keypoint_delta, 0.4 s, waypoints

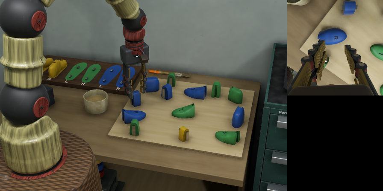R -49 904 1485, -1 100 1, 89 0 45, 43. Base. Camera 1822, -1 53 85, 100 2 0

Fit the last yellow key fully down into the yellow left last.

R633507397509500485494500508 B500500500
